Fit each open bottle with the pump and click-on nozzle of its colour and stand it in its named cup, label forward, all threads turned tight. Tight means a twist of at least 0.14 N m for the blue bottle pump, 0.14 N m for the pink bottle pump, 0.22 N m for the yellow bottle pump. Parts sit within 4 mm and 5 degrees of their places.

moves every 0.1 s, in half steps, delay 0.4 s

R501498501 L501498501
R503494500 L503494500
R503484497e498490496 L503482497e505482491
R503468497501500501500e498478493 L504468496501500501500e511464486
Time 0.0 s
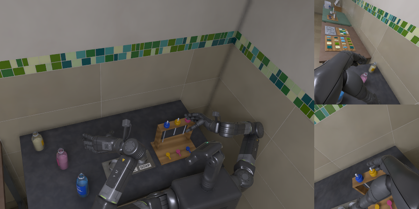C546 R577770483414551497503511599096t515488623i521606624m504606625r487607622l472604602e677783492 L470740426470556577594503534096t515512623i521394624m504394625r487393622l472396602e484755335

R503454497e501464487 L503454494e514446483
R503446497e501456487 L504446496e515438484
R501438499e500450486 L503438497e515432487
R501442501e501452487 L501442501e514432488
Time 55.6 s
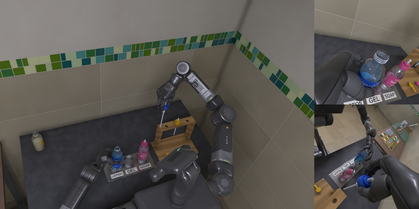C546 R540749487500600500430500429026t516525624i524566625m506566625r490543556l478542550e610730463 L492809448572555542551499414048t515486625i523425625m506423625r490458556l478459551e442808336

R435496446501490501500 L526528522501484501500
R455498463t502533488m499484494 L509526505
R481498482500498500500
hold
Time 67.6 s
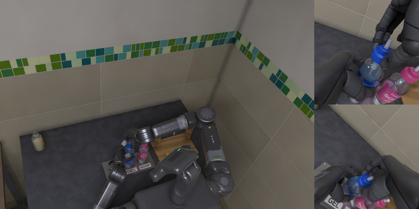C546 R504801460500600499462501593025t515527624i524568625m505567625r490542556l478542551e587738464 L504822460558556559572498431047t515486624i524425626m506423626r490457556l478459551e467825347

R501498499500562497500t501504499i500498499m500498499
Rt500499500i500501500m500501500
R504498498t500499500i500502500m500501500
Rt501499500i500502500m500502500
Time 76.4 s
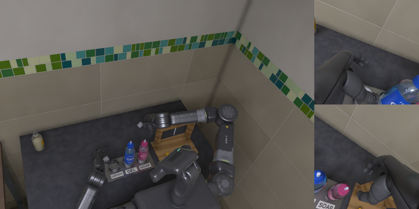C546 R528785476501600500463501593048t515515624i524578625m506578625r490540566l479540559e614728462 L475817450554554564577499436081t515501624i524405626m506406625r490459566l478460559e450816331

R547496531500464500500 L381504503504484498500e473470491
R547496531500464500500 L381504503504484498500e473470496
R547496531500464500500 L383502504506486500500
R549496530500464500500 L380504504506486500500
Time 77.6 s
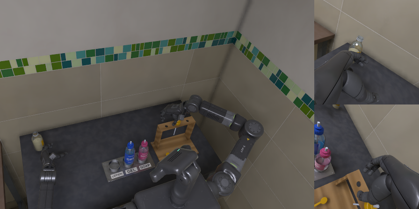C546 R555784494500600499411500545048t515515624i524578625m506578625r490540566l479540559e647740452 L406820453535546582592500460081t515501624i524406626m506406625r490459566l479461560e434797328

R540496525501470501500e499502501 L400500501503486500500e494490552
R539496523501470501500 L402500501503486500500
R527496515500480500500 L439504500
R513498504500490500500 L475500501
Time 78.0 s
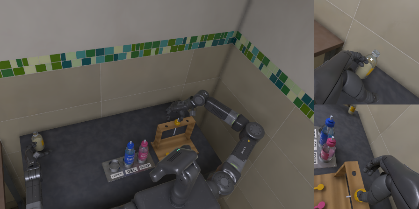C546 R563783500500600499403500525048t515515624i524578625m506578625r490540566l479540559e649743451 L385821454529544585595500468081t515501624i524406626m506406625r490459566l479461560e428790335

R504498498 L497498500500500500500
L501496499
hold
hold
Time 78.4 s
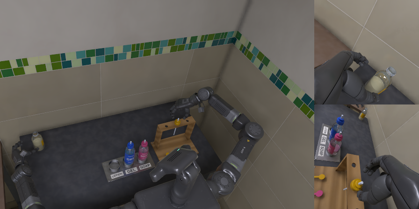C546 R569783504500600499400500509048t515515624i524578625m506578625r490540566l479540559e649743452 L369822455523543587597500474081t515501624i524406626m506406625r490459566l479461560e429790345

hold
hold
hold
hold
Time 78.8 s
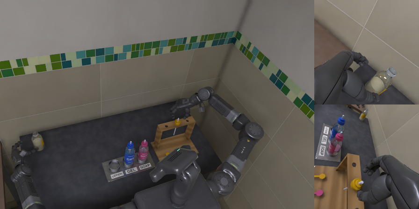C546 R569783504499600500400500508048t515515624i524578625m506578625r490540566l479540559e649744452 L369821455523542588597500474081t515501624i524406626m506406625r490459566l479461560e429791345

R503516497 L510512524
R503534497 L517526549
R503544500 L523532566
R504538501 L517526560
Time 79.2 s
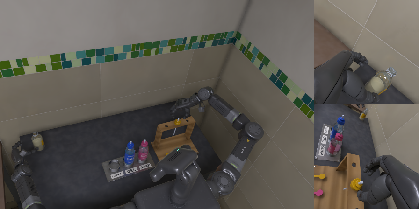C546 R569783504500600500400500508048t515515624i524578625m506578625r490540566l479540559e649744452 L369822455523542588597500475081t515501624i524406626m506406625r490459566l479461560e429791345

R503534500 L517524555
R501530496 L515522548
R501518496 L509512531
hold
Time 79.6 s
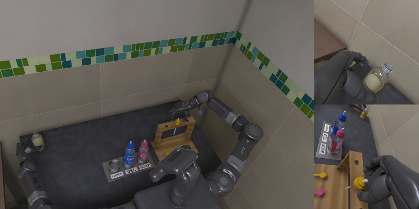C546 R570790504500600499400500508048t515515624i524578625m506578625r490540566l479540559e649746451 L372827465523542587597500474081t515501624i524406626m506406625r490459566l479461560e433794357

hold
Rt500503500i500497500m500497500 Lt500497500i500501500m500503500
Rt500505500i500495500m500495500 Lt500495500i500504500m500505500
Rt500505500i500495500m500495500 Lt500495500m500505500
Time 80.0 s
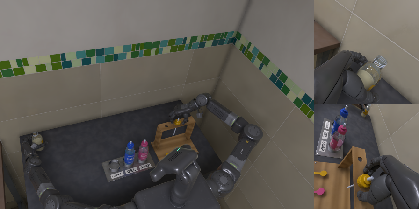C546 R570794504500600500400500508048t515515624i524578625m506578625r490540566l479540559e650748451 L374830472523542588597500474081t515501624i524406626m506406625r490459566l479461560e438795367

Rt500505500i500495500m500495500 Lt500495500i500504500m500505500
Rt500504500i500495500m500495500 Lt500495500i500504500m500505500
Rt500504500i500495500m500495500 Lt500495500m500505500
Rt500505500i500495500m500495500 Lt499495500i500504500m500505500
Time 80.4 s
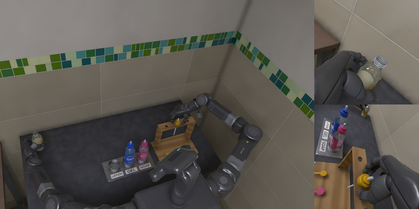C546 R570794504500600500400500508040t515519625i524574625m506574625r490540566l479540559e650748451 L374830472523543587597500474073t515497624i524409626m506410625r490459566l479461560e438795367

Rt500505500i500495500m500495500 Lt499495500i500504500m500505500
Rt500501500i500497500m500495500 Lt500496500m500505500
R500500497t500508498i499496499m500497499 Lt500496500i500504500m500505500
Rt501521494i498491497m500492496r500501498l500500498 Lt500496500i500504500m500501500
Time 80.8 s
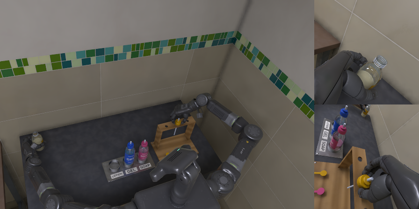C546 R570794504500600500400500508031t515522625i524568626m506568625r490540566l479540559e650748451 L374830472523543587597500474062t515491624i524413626m506416625r490459566l479461560e438795367

Rt503533488i498485495m499487494r500500497 Lt500501500i500504500m500499500
Rt504535487i498484494m499485493l501500497 Li500505500
Ri498483494r500500497 Li500505500
Ri497482494m500484493r500500497l501501498 Li500505500
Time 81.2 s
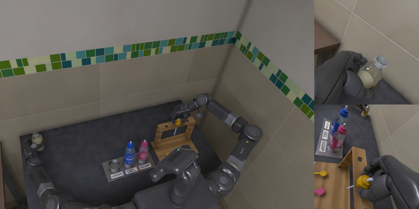C546 R570794504500600500400500508029t515523625i524567626m506566626r490540566l479540559e649748451 L374830472523543588597500474055t515489624i524417626m506420625r490459566l479461560e438795367

Rm500485494l500500498 Lt501493500i499503500m500503500l500500499
Rr500500497l500500498 Lt501479497i499508498m500510498r500500498l500500498
Lt502466493i498514497m499515496r500500497l501500497
Rr500501497l500501498 Lt503466492i499517497m499515496
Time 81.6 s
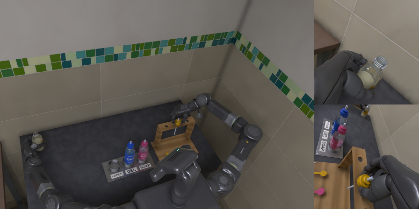C546 R570794504500600500400500508026t515526624i525566625m505566625r490540562l479540556e650748451 L374830472523543588597500475055t515490624i524422626m506418625r490459566l479461560e438795367

Lt503465491i499519496m499518495r500500497l501499497
R501496499 L501494499r500500497
R501480499r500501498l500501498 L501480499l500500498
R501464499 L500462497i498518496r500500497l500500498
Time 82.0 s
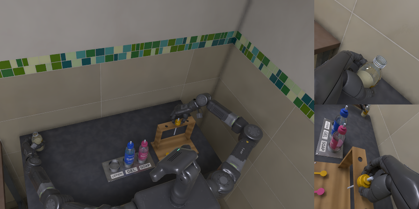C546 R570794504500600500400500508026t515526624i525566625m505566625r490540559l479540554e650748451 L374830472523543587597500474048t515485624i523423625m506421625r490459564l479461558e438795367

R500452497 L500450497
R500454497e494480500 L501452496r500499497l500499498
R500468497t503533488r500502499 L503468497e483478483
L503484497
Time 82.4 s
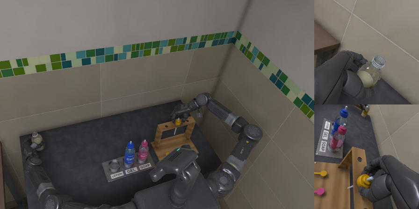C546 R570793504500600499400500508026t515526624i525567625m505566625r490541557l478541552e650748451 L374829472523543587597500475047t515485624i524424625m506421625r490459561l479461555e437794366

Lr499499498l500499498
L503494500
hold
hold
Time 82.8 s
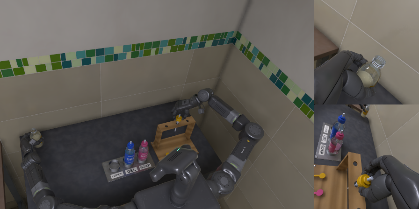C546 R570786504500600500400500508026t515526624i525566625m505566625r490543556l478542551e649744451 L374822472523543587597500475047t514485624i524424625m506421625r491459558l479460553e432790361

R503474497500488500500 L539494491500506500500
R501450499500478500500 L579492484500514500500
R501428499500468500500 L608492476500520500500
R500422497500464500500 L614490476501522499500
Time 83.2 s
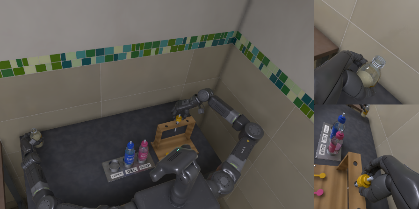C546 R569786504500600499400500508026t515526624i525567625m505566625r490543556l478542551e649744451 L374822472523542588597500475047t515485624i524424625m506421625r490458556l478459551e432790361

R499418499500462500500 L618488477501522499500
R494422497500462500500e450462521 L618488477500522500500
R474436489500464500500e443462523 L620488479500522500500
R449450481500464500500e435470524 L618488477500522500500
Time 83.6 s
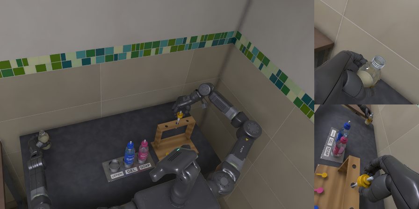C546 R570776504500600499400500493026t515526624i525567625m505566625r490543556l478542551e646743453 L388821469531543585594500466047t514485624i524424625m506421625r490458556l478459551e429789351

R422468472500466500500 L618488477501522499500
R407476470500468500500 L615488478500522500500
R400488466501468499500 L615494478500522500500
R397488463500470500500e411486518 L614490479500522500500
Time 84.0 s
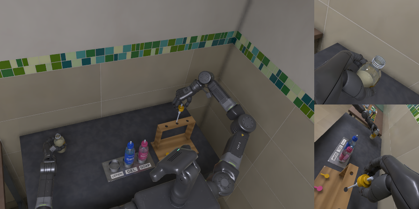C546 R567763503499600499405499469026t515526624i525567625m505566625r490543556l478542551e637736457 L411819465542543580588500453047t514485624i524424625m506421625r490458556l478459551e431794340

R397490460500470500500e408486512 L614490479500522500500
R397492457500470500500e404488508 L617488479500522500500
R401498453500468500500e405496504 L615488478500522500500
R405502448501470501500e411494501 L614490479500522500500
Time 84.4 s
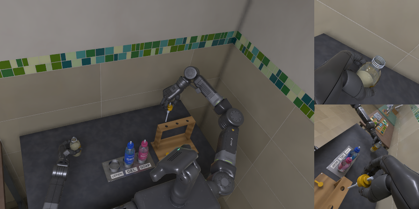C546 R549759497500600500414500448026t515526624i525567625m505566625r490543556l478542551e622734462 L433818461553543573581500442047t514485624i524424625m506421625r490458556l478459551e433797333

R408508443501470501500 L617490479500522500500
R414512437500470500500 L617490479499520499500
R419518431499470501500 L613490480500520500500e514520508
R420524427499472501500 L606496482500520500500e514518511
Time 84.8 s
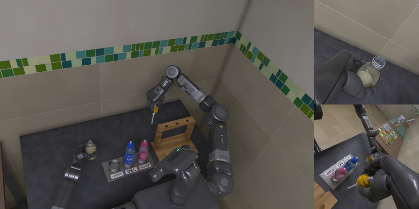C546 R529758489500600499427500432026t515526624i525567625m505566625r490543556l478542551e604731464 L456816457563543565572500431047t514485624i524424625m506421625r490458556l478459551e435800330

R425528425501472501500 L577516485500514500500e516516507
R432526427501474501500i496481494 L548530490500508500500e516516501
R456518450500482500500 L518528495e510510498
L507512498500502500500e503504500
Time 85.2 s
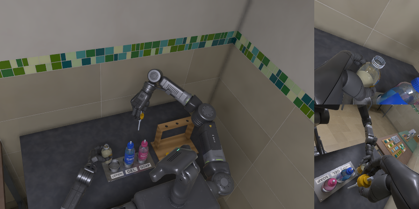C546 R510762475500600499444499417026t515526624i525567625m505566625r490543556l478542551e585733462 L480815452572543555561500421047t514485624i524424625m506421625r490458556l478459551e439805331

L503498500
hold
hold
hold
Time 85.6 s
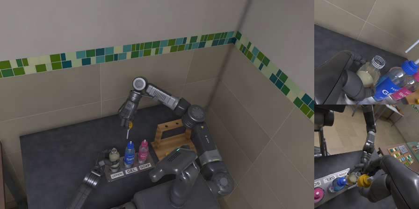C546 R500766465501600500454500411026t515526624i523567626m505566625r490543556l478542551e577734460 L486820451574543552558500419047t514485624i524424625m506421625r490458556l478459551e442808331

hold
L500498497
hold
L501496499
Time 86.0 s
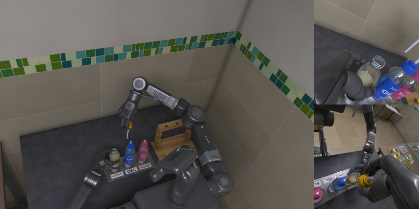C546 R500766466500600499454500411026t515526624i523567626m505566625r490543556l478542551e576734460 L486820451574543552558499418047t514485624i524424625m506421625r490458556l478459551e442808331

hold
hold
R503498497
R490502485500496500500 L504500498
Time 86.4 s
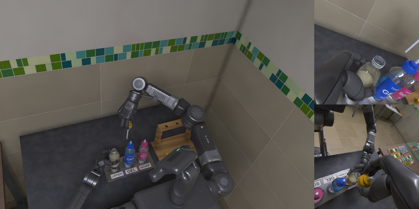C546 R500766466500600499454500411026t515526624i523567626m505566625r490543556l478542551e576734460 L486820451574543552558499418047t514485624i524424625m506421625r490458556l478459551e442808331

R469512463500486500500 L506504500497500503500
R452520446500480500500 L508512500497500506500
R448524442501480501500e447506477 L504518498
R454524447501482501500 L504524498
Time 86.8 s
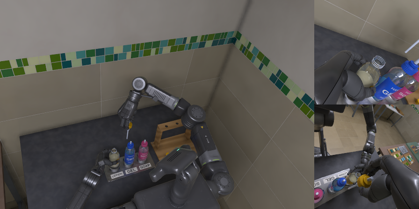C546 R499766465500600499455500411026t515526624i523567626m505566625r490543556l478542551e576734460 L486820451574543552558499418047t514485624i524424625m506421625r490458556l478459551e441808331

R465524456500484500500 L503526500
R475526468499490501500 L504526498
R487530482499494501500 L503526500
R497524492 L503520500
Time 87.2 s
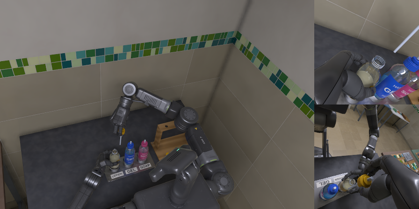C546 R489771455500600500467500406026t515526624i523567626m505566625r490543556l478542551e565736456 L486824451573546551558500418047t514485624i524424625m506421625r490458556l478459551e443809331

R501514496 L503510500
hold
Rt502532488m501485494
hold
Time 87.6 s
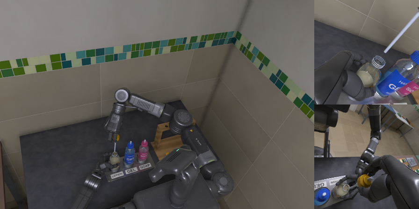C546 R486776451500600499472499404026t515526624i523567626m505566625r490543556l478542551e562738455 L486829451573546551558500418047t514485624i524424625m506421625r490458556l478459551e444810331

R503496500
hold
R503506500
R503524500498500496500
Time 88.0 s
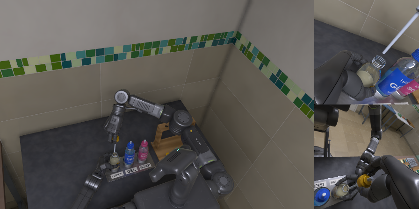C546 R485777450500600499472499404026t515525624i523567626m506566625r490543556l478542551e561740455 L486829451573545551558500418047t515485624i524424625m506421625r490458556l478459551e444810331

R503548500
R503566500498498496500e497530500
R504580498500494500500
R504586498500486500500
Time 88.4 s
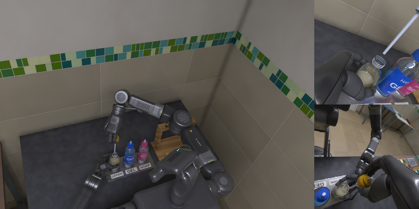C546 R485779451501600499472499404026t514525624i523567625m507566625r490543556l478542551e561741455 L486829451573546551558500418047t515485624i524424625m506421625r490458556l478459551e444810331

R503588497500480500500
R503580497500478500500
R501566499500482500500
R503546500501490501500
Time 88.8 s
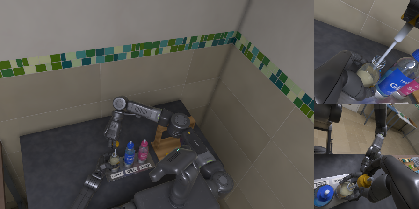C546 R486791451502600498474499403026t514525624i523567625m507566625r490543556l478542551e560745455 L486829451573546551558500418047t515485624i524424625m506422625r490458556l478459551e444810331

R504532498501494501500 Lt503464490i498519496m500519495r500499500l500499500
R504528498e497508497
R503522500500520500500e519506512
R501512501500560500500e565502540
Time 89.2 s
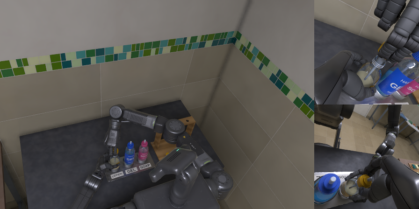C546 R485806451503600498487499401026t514525624i523567625m507566625r490543556l478542551e556755452 L486829451573546551558500418047t515485624i524424625m506422625r490458556l478459551e444810331

R504504501500596500500e607498558
R506502503500612500500
R504502501500612500500t504532488i498481493
R503502500500606500500e578448528
